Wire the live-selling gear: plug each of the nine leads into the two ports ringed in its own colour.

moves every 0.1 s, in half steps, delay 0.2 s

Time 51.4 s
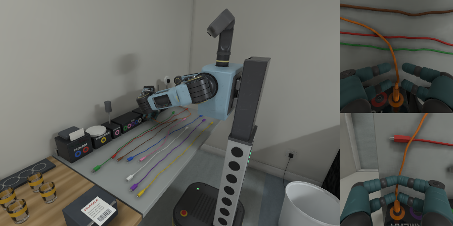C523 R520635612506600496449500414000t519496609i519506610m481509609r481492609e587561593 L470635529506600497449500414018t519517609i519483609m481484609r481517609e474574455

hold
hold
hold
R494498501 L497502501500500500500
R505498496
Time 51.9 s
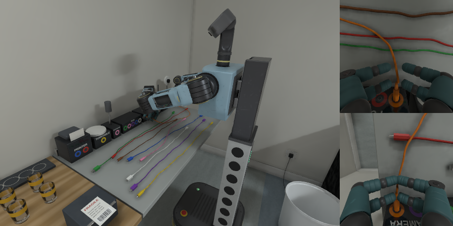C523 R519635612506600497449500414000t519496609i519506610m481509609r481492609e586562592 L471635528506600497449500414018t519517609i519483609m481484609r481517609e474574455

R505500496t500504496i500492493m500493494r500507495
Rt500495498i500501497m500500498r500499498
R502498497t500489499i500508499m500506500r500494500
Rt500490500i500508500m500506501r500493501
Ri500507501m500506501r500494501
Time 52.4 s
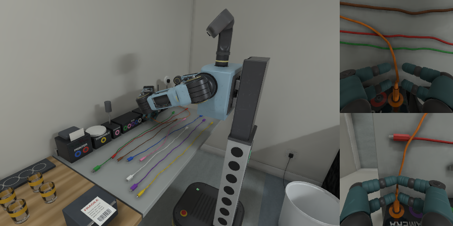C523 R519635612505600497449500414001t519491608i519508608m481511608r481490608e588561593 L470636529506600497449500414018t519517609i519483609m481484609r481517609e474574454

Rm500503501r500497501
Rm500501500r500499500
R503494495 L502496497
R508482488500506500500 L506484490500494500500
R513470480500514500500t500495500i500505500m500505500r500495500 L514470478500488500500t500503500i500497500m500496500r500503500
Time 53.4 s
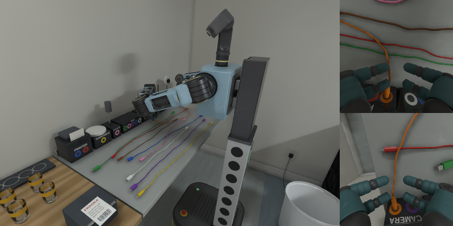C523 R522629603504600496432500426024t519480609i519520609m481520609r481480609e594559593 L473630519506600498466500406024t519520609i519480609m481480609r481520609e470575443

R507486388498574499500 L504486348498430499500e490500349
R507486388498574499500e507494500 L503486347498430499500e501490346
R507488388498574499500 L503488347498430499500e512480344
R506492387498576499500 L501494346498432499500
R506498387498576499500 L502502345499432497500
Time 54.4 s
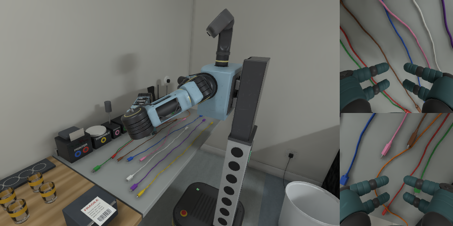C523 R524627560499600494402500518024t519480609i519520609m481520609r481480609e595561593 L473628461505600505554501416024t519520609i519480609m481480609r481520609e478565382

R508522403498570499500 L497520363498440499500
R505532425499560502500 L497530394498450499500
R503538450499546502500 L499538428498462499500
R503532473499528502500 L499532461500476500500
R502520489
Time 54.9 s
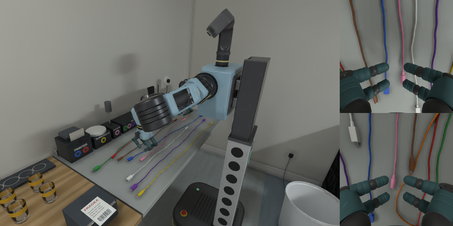C523 R525632543496600495419500558024t519480609i519520609m481520609r481480609e588567591 L472633436504600506581500441024t519520609i519480609m481480609r481520609e492548367

hold
hold
hold
hold
hold
hold
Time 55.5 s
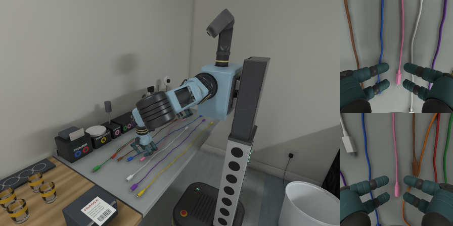C523 R525635542495600495422500563024t519480609i519520609m481520609r481480609e588569591 L472636434504600506584500446024t519520609i519480609m481480609r481520609e493547366

R503500502 L503498502
hold
hold
R502500501 L502498501
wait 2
R502512501500502500500t500501499i500498499m500498499r500502499e493496500 L505510496498506499500t500499499i500502499m500502499r500498499
R500524500t500503498i500495497m500495497r500505497e496504500 L509522494498510499500t500497498i500505497m500505497r500495497
R499534502t500501500i500498499m500498499r500502499e495510497 L510532492498512499500t500499499i500502499m500502499r500498499
R500538500500502500500t500503499i500495498m500495498r500505498e498514496 L509536494499510502500t500497499i500504498m500505498r500495498
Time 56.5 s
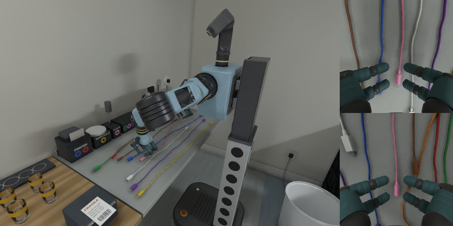C523 R525636542496600495422500563023t519480608i519519609m481519609r481480609e588569591 L472636434504600506583500445023t519519608i519481609m481481609r481519609e492547366

R502534501t500500501i500499501m500499501r500500501e498512496 L506532494t500500501i500500501m500500501r500500501
R502526501t500503499i500496499m500496499r500504499 L504526498t500498500i500504499m500504499r500496499
R502516501t500500501i500500501m500500501r500500501 Lt500500501i500500501m500500501r500499501
Ri500502501m500502502r500499502 Lt500500501i500499502m500499502r500502502
Rr500497503 Lm500497503
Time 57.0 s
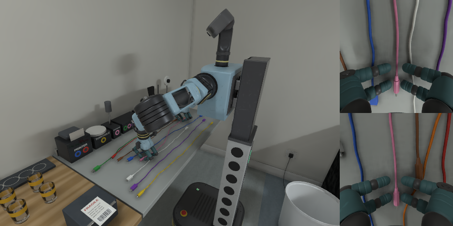C523 R525642542496600495423500564015t519483608i519515608m481514607r481485607e587571590 L473642433504600505580500440016t519517608i519485607m481485607r481514607e491550367

Rt500504501i500496501m500498503r500502503 Lt500496501i500504502m500502503r500498503
Ri500496501 L502506501501500498500i500504501
Rt500505500i500495500m500497502r500503502 Lt500495500i500505500m500503502r500497502
Rt500505500i500495500m500497502r500503502 Lt500495500i500505500m500503502r500499502
Rt500505500i500495500m500502502r500498502 Lt500495500i500505500m500498502r500502502
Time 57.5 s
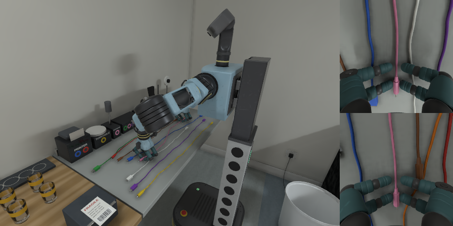C523 R525642542496600495423500564010t519486609i519513609m481513607r481487607e587571590 L473642433504600505580500440010t519513609i519487609m481487607r481512607e491550367

Rt500505500i500495500 Lt500495500i500505500
Rt500505500i500495500 Lt500495500i500505500
Rt500505500i500495500 Lt500495500i500505500
Rt500505500i500495500 Lt500497500i500505500
R500508500t500502498i500497498m500499501r500501501 Lt500498498i500504497m500502500r500498500
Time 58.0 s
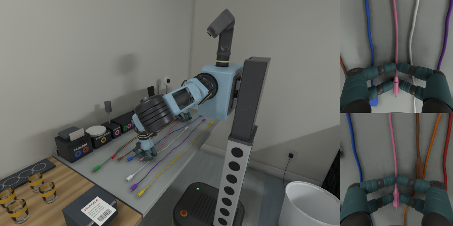C523 R525642542496600495423500564000t519493610i519507610m481512607r481487607e587571590 L473642433504600505580500440000t519507609i519492609m481487607r481512607e491550367

Rt500504496i500493495m500495498r500505498 Lt500495496i500508494m500506497r500494497
Rt500507494i500490492m500492496r500508496 Lt500493494i500510491m500509495r500491495
Ri500489492m500492496r500508496 Li500510492
L501506498
Ri500490493
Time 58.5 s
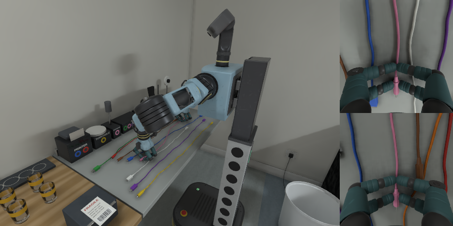C523 R525642542496600495423500564000t519494609i519506609m481511606r481489606e587571590 L473643433504600505580500440000t519506609i519493609m481489606r481511606e491550367

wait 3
R501488498500496500500 L503488499500504500500t500494496
R501470498500490500500 L502468504500510500500
R493452496499476502500 L503452518500520500500
R485444493499464502500 L504444538500532500500
R473448490500448500500 L506450561499546502500
R463456488500438500500 L505458581499558502500
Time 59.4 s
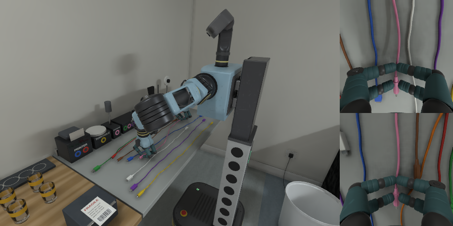C523 R524637542496600494417500556000t519494609i519506609m481511607r481489607e586569591 L473637435504600505575500433000t519506609i519493609m481489607r481511607e491549367

R456462486500430500500 L502464594499564502500
R455464488500426500500 L501466598499566502500e440572568
R457466489500426500500 L503466599499566502500e439566577
R456468491500426500500 L503468599499566502500
R455478493500424500500 L501476603499570502500
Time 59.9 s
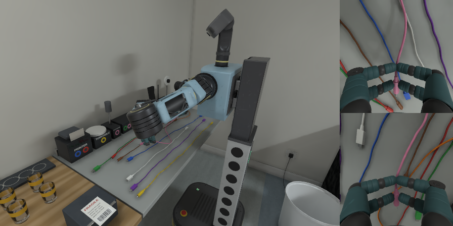C523 R516629539499600493401500513000t519494609i519506609m481511607r481489607e577567590 L473629453505600502541500409000t519506609i519493609m481489607r481511607e481561377

R453488491500422500500e444486488 L500484607499572502500
R452498493500422500500e444492483 L498496610501574503500
R451504495499422502500e445492482 L498504615501576503500
R451508495499422502500 L497510617502578504500
R452510498499422502500 L496512618503578502500
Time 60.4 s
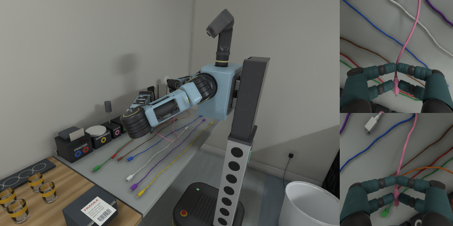C523 R506627538503600494407500462000t519494609i519506609m481511607r481489607e566565587 L473627474504600499494499400000t519506609i519493609m481489607r481511607e471572398

R454508497500428500500 L495512608503572502500
R461508499500438500500 L495510594502562501500
R472506499502456501500 L496506562501542503500
R487502499 L497504534
hold
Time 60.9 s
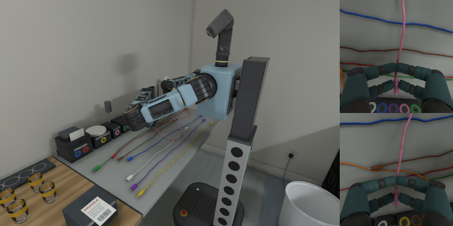C523 R498629538506600495434500425000t519494609i519506609m481511607r481489607e557565583 L472629494503600498450500414000t519506609i519493609m481489607r481511607e467576418

L501500503
hold
hold
B500504500
B502515500
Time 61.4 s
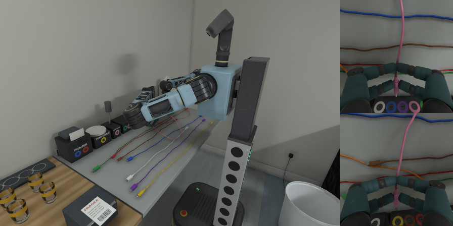C523 R497629538506600496437500422000t519494609i519506609m481511607r481489607e557565583 L471629495502600498446499416000t519506609i519493609m481489607r481511607e467576420

B504530500
B506544500
B508553501
B508557501
B507553500
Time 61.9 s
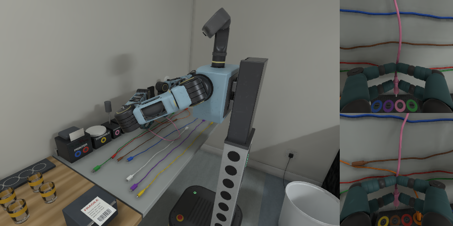C523 R486629524506600496437500422000t519494609i519506609m481511607r481489607e546565569 L460629482502600498447499415000t519506609i519493609m481489607r481511607e456576406

B506545500
B505532500
B502516500
hold
hold
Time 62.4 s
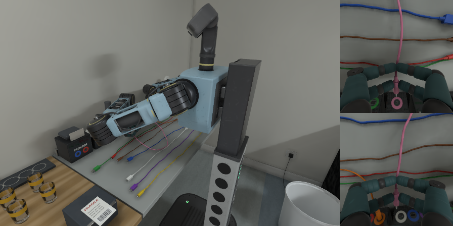C523 R472629507506600496437501422000t519494609i519506609m481511607r481489607e533565553 L447630465502600499447500415000t519506609i519493609m481489607r481511607e443576390

hold
hold
R496500495500500500500
R499500497
hold
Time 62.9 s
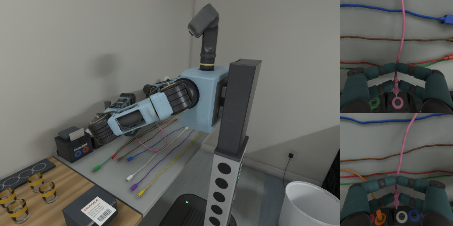C523 R473629508506600496437500422000t519494609i519506609m481511607r481489607e533565553 L447629466502600498447500415000t519506609i519493609m481489607r481511607e444576390

L504498500
R503498499
hold
hold
R500498500 L486510507
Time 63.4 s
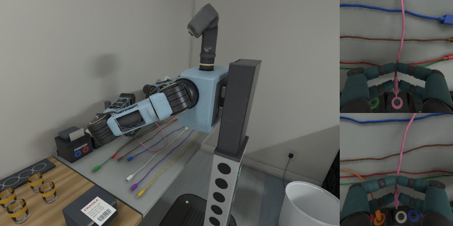C523 R473629508505600496437500422000t519494609i519506609m481511607r481489607e533565553 L448629466502600498447499415000t519506609i519493609m481489607r481511607e444576390

R499498502 L469522518
L457530527
R496500502 L454532528
L465524521503502499500
hold
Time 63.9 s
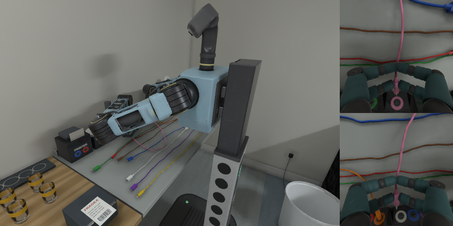C523 R473629508505600496437500422000t519494609i519506609m481511607r481489607e533565553 L442633469503600498447499415000t519506609i519493609m481489607r481511607e444577394

hold
R503498499
hold
hold
L492500505501496503500
L483500508
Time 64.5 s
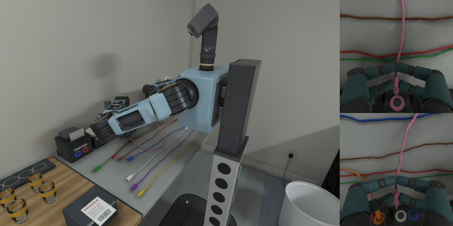C523 R473629508505600496437500422000t519494609i519506609m481511607r481489607e533565553 L439635470503600499446501416000t519506609i519493609m481489607r481511607e444577395

L479500510501496503500
L482498510501498503500
L485498509
L486498507
hold
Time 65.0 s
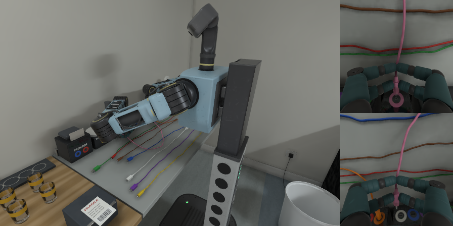C523 R473629508505600496437500422000t519494609i519506609m481511607r481489607e533565553 L436635472501600499448500415000t519506609i519493609m481489607r481511607e444577397

hold
hold
hold
L499498502t500492493i500513489m500511492r500489492
L496498502t500491493i500515488m500513491r500488491
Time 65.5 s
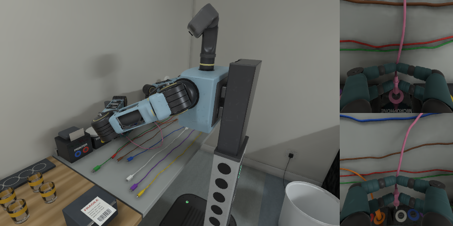C523 R473629508505600496437500422000t519494609i519506609m481511607r481489607e533565553 L435635473501600499448500415000t519506609i519493609m481489607r481511607e444577397

L492498505
L490498505r500488491
L486500507
L485500509
L481498511
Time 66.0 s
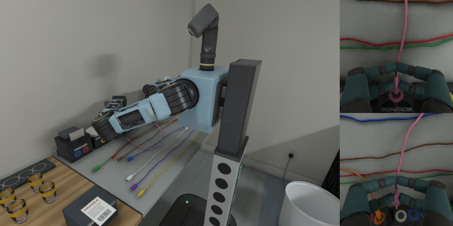C523 R473629508505600496437500422000t519494609i519506609m481511607r481489607e533565553 L434635474501600499448500415000t519506608i519494609m481489607r481510607e444577398

L478498512
hold
hold
hold
hold
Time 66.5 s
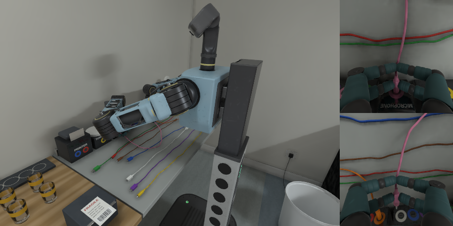C523 R473628508505600496437500422000t519494609i519506609m481511607r481489607e533565553 L432635474501600499448500415000t519506608i519494609m481490607r481510607e444576400

L497500501m500511492
L505502496i500513489r500489492
Lt500496496i500508493m500507495r500493495
L505500496t500504499i500498498m500500499r500500499
L504500498t500510501i500490500m500494502r500506502
Lt500510501i500489501m500494502r500506502
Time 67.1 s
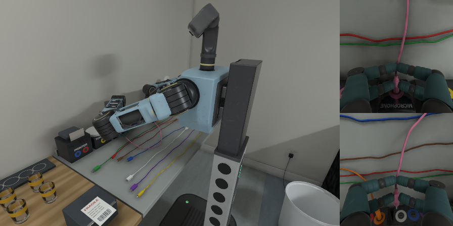C523 R473629509505600496437500422000t519494609i519506609m481511607r481489607e533565553 L432635474500600500448500415000t519506608i519494609m481489607r481510607e444577399

Li500491501m500494502r500506502
Lm500497501r500503501
Li500499500m500499500
R499498494500498500500 L504496498
R479492473502494501500 L508484491500498500500
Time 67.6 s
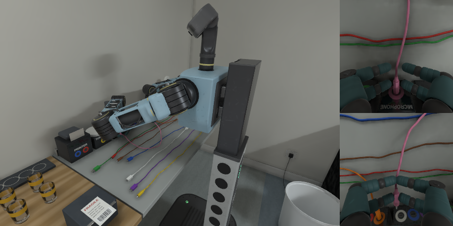C523 R473629508505600496437500422000t519494609i519506609m481511607r481489607e533565553 L433635474501600499448500415018t519517609i519483609m481483609r481517609e444577399

R458488447502488504500 L515468476500496500500t500503500i500497500m500497500r500503500
R440494424504482505500 L516454441499492497500
R430504413503480507500 L514448404498486496500
R429520422504482505500 L507454369495480492500
R432532440502486504500 L504468356495478492500
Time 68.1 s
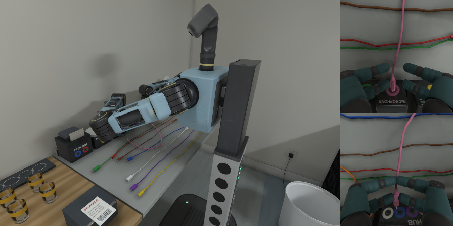C523 R465628499504600498444500417000t519494609i519506609m481511607r481489607e523566546 L435629467502600499451500413023t519520609i519481609m481480609r481519609e443575391

R439538468502490504500 L504494379495482492500
R448538493 L503514414496488495500
R465528506 L502520452496492495500
hold
hold
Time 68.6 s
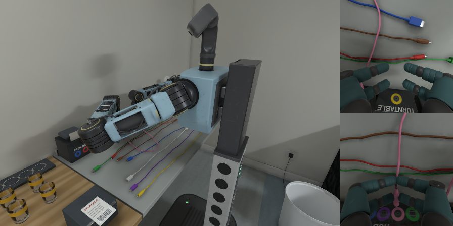C523 R453634492503600499450501414000t519494609i519506609m481511607r481489607e514569535 L435628446506600498461500408024t519520609i519480609m481480609r481520609e446572372

hold
hold
R502500501499500502500
hold
hold
hold
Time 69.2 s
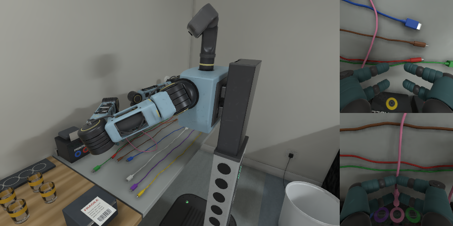C523 R451635493502600499450500414000t519494609i519506609m481511607r481489607e514569535 L435629445507600497462500408024t519520609i519480609m481480609r481520609e446572371

R496496502
R488496504502502501500
R484496506
R483498508
R485498509
R487498509
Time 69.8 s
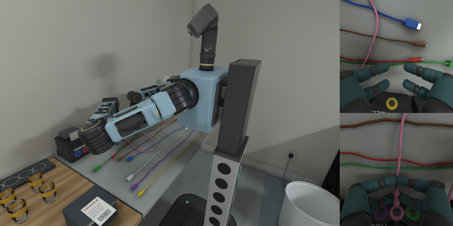C523 R449635493502600499449500414000t519494609i519506609m481511607r481489607e513569534 L435629445507600497462500408024t519520609i519480609m481480609r481520609e446572371

hold
hold
hold
hold
R499498502t500509492i500487489m500489492r500511492
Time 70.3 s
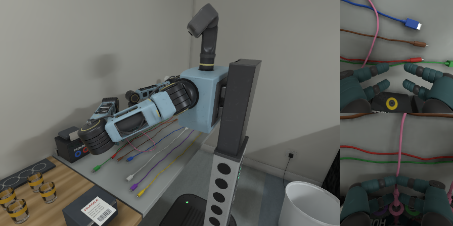C523 R447635495502600500449500414000t519494609i519506609m481511607r481489608e512569533 L435629445507600497462500408024t519520609i519480609m481480609r481520609e446572371

R498498503t500510491i500485487m500488490r500513490
R494498506m500488490
R491498506
R488500507
R486500510
R485498512
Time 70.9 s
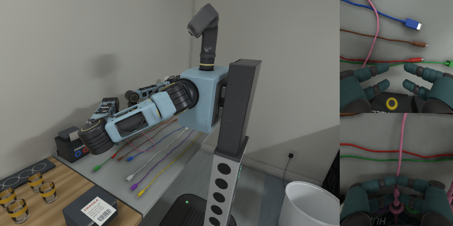C523 R446635495502600500449500414000t519494609i519506609m481510607r481489607e512569532 L435629445507600497462500408024t519520609i519480609m481480609r481520609e446572371

R482498513
hold
Rm500488491
R490500508
Rt500509493i500487489m500491494r500511492
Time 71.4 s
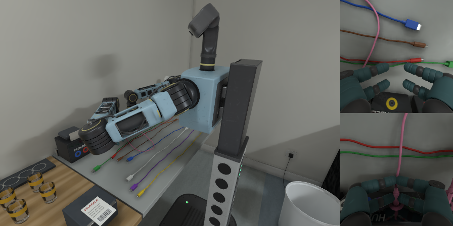C523 R445635496501600500449500414000t519494609i519506609m481509606r481490607e511568531 L435629445506600497462500408024t519520609i519480609m481480609r481520609e446572372

Rt500507495i500490492m500494496r500507496
Rt500505497i500492495m500497499r500504498
Rt500503498i500495497m500500501r500501500
R500502504498500499500i500496497
R507502500t500503498i500496497e501494506
Rt500500498i500499498m500502501r500500501
Rt500494500i500505500m500505502r500497502
Rt500491500i500509500m500507502r500495502
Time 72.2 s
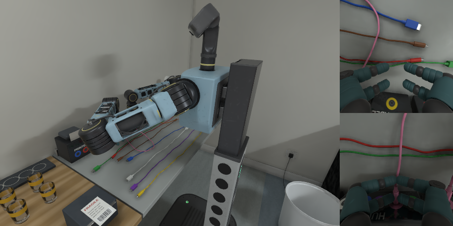C523 R445635496501600500449500414000t519494609i519507609m481509607r481489607e511568532 L435629445507600497462500408024t519520609i519480609m481480609r481520609e446572372

R506502499t500491500i500509500m500506502r500495501
Rt500495500i500506500r500496501
hold
Rr500499500
R504496500500502500500 L503498499500498500500
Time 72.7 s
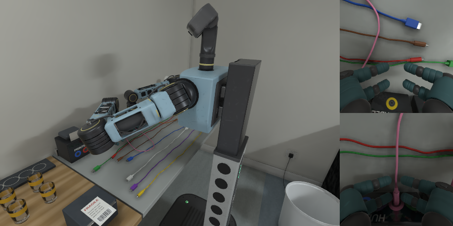C523 R445635496501600499449500414016t519484609i519516609m481516609r481484609e511568532 L435629445507600497462500408024t519520609i519480609m481480609r481520609e446572371

R511484498500504500500 L502496489500486500500
R522470495500510500500t500496500i500504500m500503500r500497500 L501494477500468500500
R542462498500522500500 L498492463500450500500e510486462
R558464506498534499500m500503500 L497490453499438502500e514480452
R573470516498544499500 L496488447499432502500
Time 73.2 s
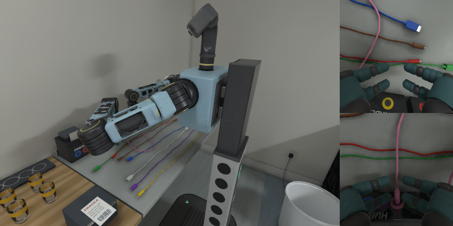C523 R447632495501600499445500417022t519481609i519519609m481518609r481481609e513566534 L435628442507600498474500403024t519520609i519480609m481480609r481520609e447571368

R582478524497552498500 L494488446500428500500
R588482530498556496500 L494488446500428500500
R590486534498558496500 L492490445500426500500
R588488537498560496500 L492496442500428500500
R586490540497562498500 L487500442500426500500
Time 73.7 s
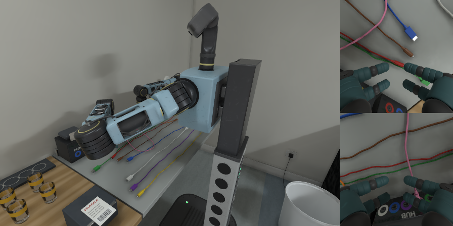C523 R462627500501600497420499439024t519480609i519520609m481520609r481480609e524566546 L433626432507600502522500402024t519520609i519480609m481480609r481520609e451567358

R581498552497568498500 L487506439500428500500
R575504565497572498500 L485508438500426500500
R569510575497576498500e591494544 L486510436500428500500
R565514580497576498500 L485510438499428502500
R558514577497572498500 L486510441499434502500
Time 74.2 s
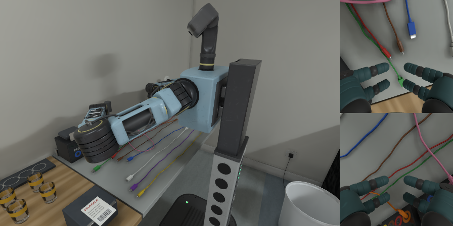C523 R477627510500600495402499481024t519480609i519520609m481520609r481480609e541567556 L430627420506600505566500425024t519520609i519480609m481480609r481520609e457561348

R549512569497562498500 L487510449500442500500
R534508548498542499500 L492506464500462500500
R519504526
hold
hold
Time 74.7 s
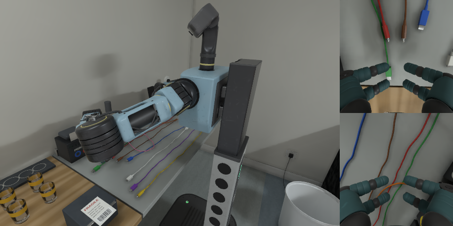C523 R486629522498600493402499519024t519480609i519520609m481520609r481480609e554566561 L428629411503600506588500452024t519520609i519480609m481480609r481520609e461556342

hold
hold
B500499500
B501493500
B502480500
B503466500
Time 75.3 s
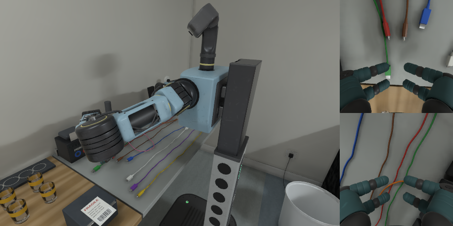C523 R486629523498600493402500520024t519480609i519520609m481520609r481480609e555566562 L428629411503600506588500453024t519520609i519480609m481480609r481520609e462555343

L506496509497498501500 B504454500
B505445500
B506439500
L501500498500500500500 B506438499
B506441499
